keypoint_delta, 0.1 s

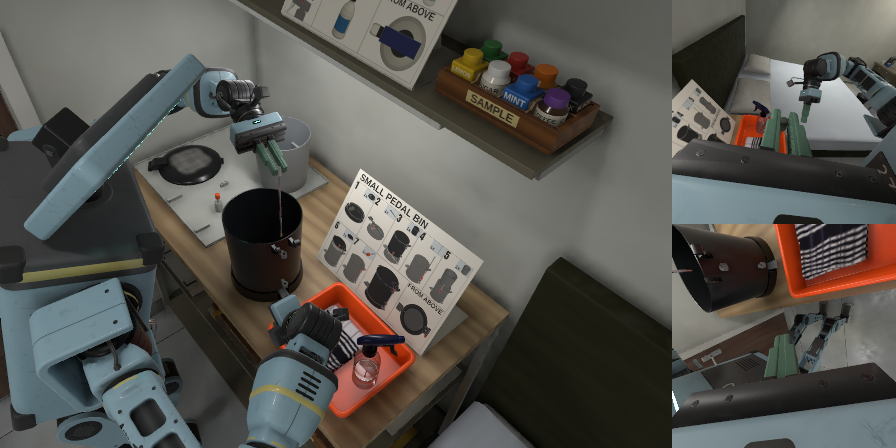R -73 883 569, -35 77 53, 47 63 -61, 0. L -90 674 817, 50 29 -81, -85 0 -52, 11. Base. Camera 1137, 3 72 70, 100 -5 0

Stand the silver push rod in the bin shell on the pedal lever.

R500500500 L502520499510499505491499494 B500500500
